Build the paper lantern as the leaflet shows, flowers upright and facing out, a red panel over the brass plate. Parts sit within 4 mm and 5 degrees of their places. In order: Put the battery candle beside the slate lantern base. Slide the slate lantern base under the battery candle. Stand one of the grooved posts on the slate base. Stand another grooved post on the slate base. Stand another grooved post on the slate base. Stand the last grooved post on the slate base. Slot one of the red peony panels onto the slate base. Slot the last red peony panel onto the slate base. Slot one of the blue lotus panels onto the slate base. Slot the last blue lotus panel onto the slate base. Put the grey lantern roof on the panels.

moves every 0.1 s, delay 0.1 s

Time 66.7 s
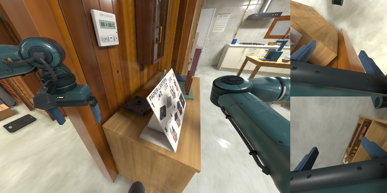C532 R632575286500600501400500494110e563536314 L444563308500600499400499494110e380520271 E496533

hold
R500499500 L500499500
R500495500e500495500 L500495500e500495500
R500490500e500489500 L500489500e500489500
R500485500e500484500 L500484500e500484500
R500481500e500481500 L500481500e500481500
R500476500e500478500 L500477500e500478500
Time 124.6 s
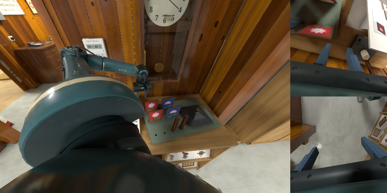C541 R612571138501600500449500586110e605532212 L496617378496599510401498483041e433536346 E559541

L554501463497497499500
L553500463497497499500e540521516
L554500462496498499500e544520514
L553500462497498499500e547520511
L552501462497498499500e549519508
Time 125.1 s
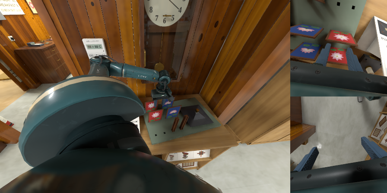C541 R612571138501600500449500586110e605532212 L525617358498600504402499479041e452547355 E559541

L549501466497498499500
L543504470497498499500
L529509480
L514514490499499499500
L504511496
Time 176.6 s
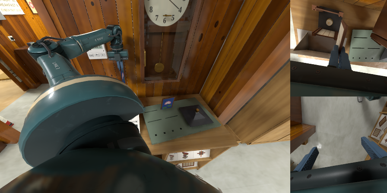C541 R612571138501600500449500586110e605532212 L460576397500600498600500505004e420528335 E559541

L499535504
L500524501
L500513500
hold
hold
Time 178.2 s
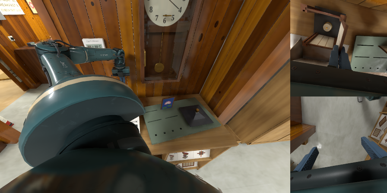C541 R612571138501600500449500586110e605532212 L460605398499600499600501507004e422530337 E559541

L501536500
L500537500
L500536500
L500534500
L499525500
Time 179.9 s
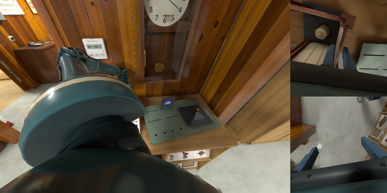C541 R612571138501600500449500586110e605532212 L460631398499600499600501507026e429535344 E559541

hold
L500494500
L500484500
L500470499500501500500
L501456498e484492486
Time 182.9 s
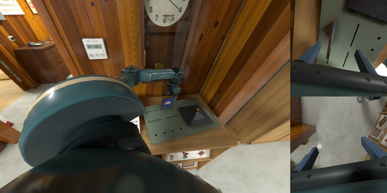C541 R612571138501600500449500586110e605532212 L548627388498600503525504403086e481560355 E559541

hold
L500500500
L500505500
L499513501
L500520501500501500500
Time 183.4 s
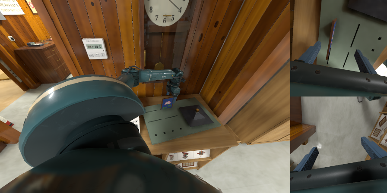C541 R612571138501600500449500586110e605532212 L548628388499600503525504403086e482561355 E559541

L500526501
L499526502500500500460
L498522505501500500460
L498516508501500500460
L498511509500500500460
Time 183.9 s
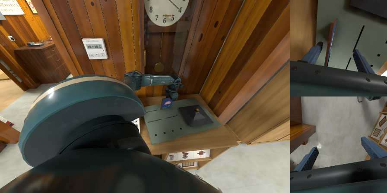C541 R612571138501600500449500586110e605532212 L548640389498600504524504403074e485565353 E559541

L497507510500500500460
L497505509500500500466
L499504506
L500502503
hold
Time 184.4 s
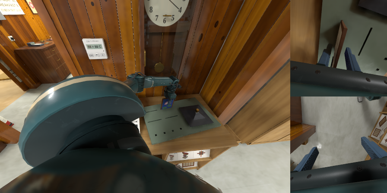C541 R612571138501600500449500586110e605532212 L547644394498600503524504403029e488566352 E559541

hold
L500500500500500500478
hold
L500500500
hold
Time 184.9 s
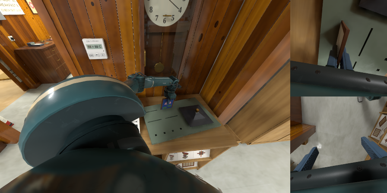C541 R612571138501600500449500586110e605532212 L547644394498600504524504403005e488566352 E559541

hold
hold
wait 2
L500494500
L500488499
L500485499
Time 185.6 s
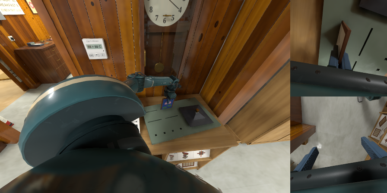C541 R612571138501600500449500586110e605532212 L547643394498600504524504403004e488566352 E559541

L501486496
L505490484
L507491473
L507478471
L505460477
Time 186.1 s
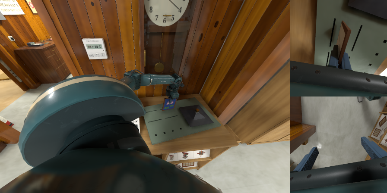C541 R612571138501600500449500586110e605532212 L549636386498600504524504403004e484564354 E559541

L501447487500501500500
L495441495499504500500
L487439497499509500500
L479441495499515500500
L470447493499521500500
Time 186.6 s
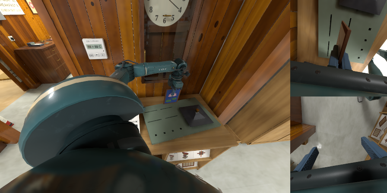C541 R612571138501600500449500586110e605532212 L546607380499600504515504401004e476554357 E559541

L462453492499527500500
L455460490499532500500
L450465488499535501500
L446470489499536501500
L444474491499537501500
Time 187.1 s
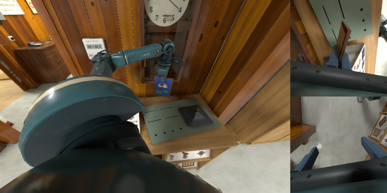C541 R612571138501600500449500586110e605532212 L520583374501600503455503411004e448541354 E559541

L442477493499536501500
L441479496499534501500
L440482500499532501500e454486469
L439485504499529501500
L439489509499526501500
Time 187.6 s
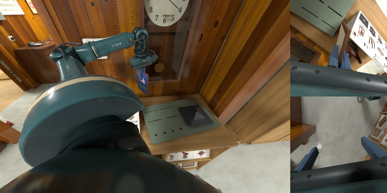C541 R612571138501600500449500586110e605532212 L492573373501600501414502449004e427534342 E559541

L439492512500523501500
L439496516500520501500
L440500519500516501500
L442503524500513501500e487500482
L444506526500510501500e493501490
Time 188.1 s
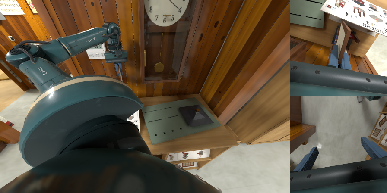C541 R612571138501600500449500586110e605532212 L460570381501600500401501483004e412529326 E559541

L446510529500507501500e497503496
L449515530501504501500
L457525526501503501500
L466535521
L479541515501501501500
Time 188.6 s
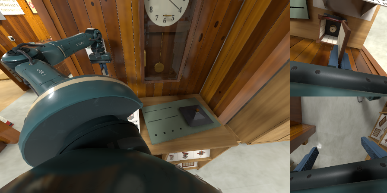C541 R612571138501600500449500586110e605532212 L432582396500600499400500493004e411531324 E559541

L490542509
L497535504
L499524501
L501512500e500506501
hold
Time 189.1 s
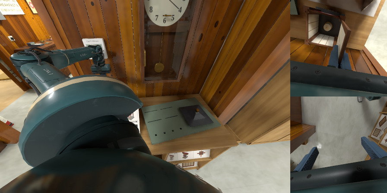C541 R612571138501600500449500586110e605532212 L429597398500600500400500494004e411533326 E559541

hold
hold
L500503501
L500506501
L500508501
L500508501
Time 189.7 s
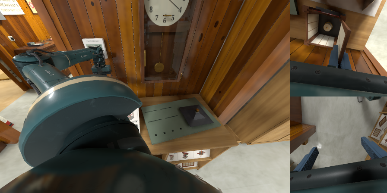C541 R612571138501600500449500586110e605532212 L429598399500600500400500494004e411534326 E559541

L500510500
L500515500
L501521500
L500526500500500501500
L500531500
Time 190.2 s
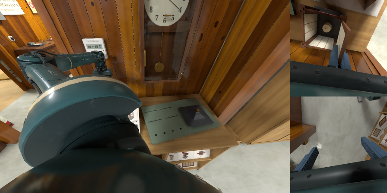C541 R612571138501600500449500586110e605532212 L429606399500600500400500494004e412535327 E559541

L500535500
L500536500e506509509
L500536500e507509509
Re500501501 L500535500e509509511
L500532500
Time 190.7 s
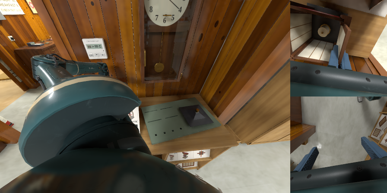C541 R612571138501600500449500586110e605532212 L429624399499600500400499494004e416538332 E559541

L500525500
L500517500
L500511500
L500508500
L500504500
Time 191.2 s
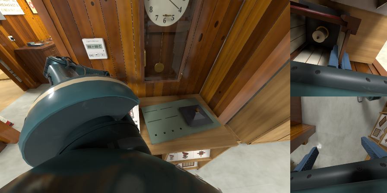C541 R612571138501600500449500586110e605532212 L429637399499600500400499494004e420541336 E559541

hold
hold
L500502499500500500524
hold
hold
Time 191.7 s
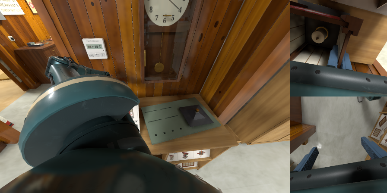C541 R612571138501600500449500586110e605532212 L429638398499600499400499494016e421541337 E559541

hold
hold
hold
L500495500
L500485500
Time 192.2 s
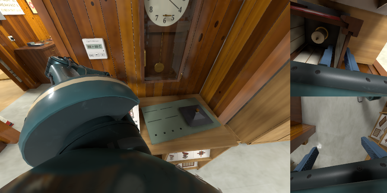C541 R612571138501600500449500586110e605532212 L429637398499600500400499494028e420541336 E559541

L500473500
L500463500
L507459498500502500518e487494485
L521459494502504500500
L538470491503506500500
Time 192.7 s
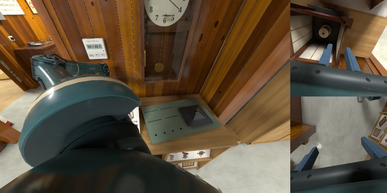C541 R612571138501600500449500586110e605532212 L433618397499600501400499496042e414537329 E559541

L552488487504509500500
L559501486505510500500
L561504486505510499500e507502509
L562504486505510499500e510506513
L562504487505511499500
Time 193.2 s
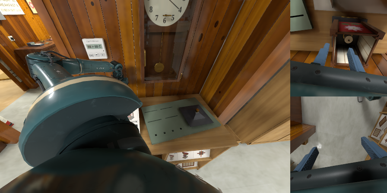C541 R612571138501600500449500586110e605532212 L460616391500600509401499512046e415535330 E559541

L562505488505511498500
L561505488504510498500
L562504489505510498500
L563504490505510498500
L563504491505511498500
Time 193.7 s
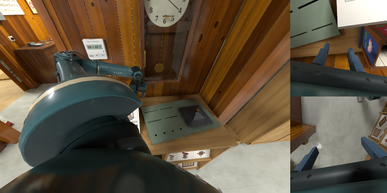C541 R612572138501600500449500586110e605533212 L497619384506598519405499533046e429539344 E559541

L562504492505511498500
L562504492505510498500
L563504493505510497500
L563504494504511497500
L563504495504511497500
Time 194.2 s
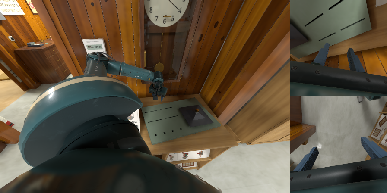C541 R612572138501600500449500586110e605533212 L527622380513596525413499549046e447542354 E559541

L563504495505510497500
L563504496505510496500e551506507
L563504496504510496500e551506503
L564502497504510496500
L563504496504510496500
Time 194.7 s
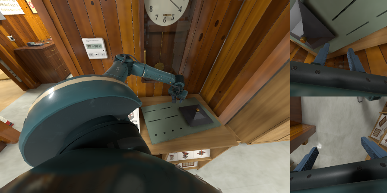C541 R612571138501600500449500586110e605532212 L561623378524593529424500565046e474546358 E559541

L563504496504511496500
L563505496504511496500
L561508496504510496500
L553516497503508496500
L539527498502506497500
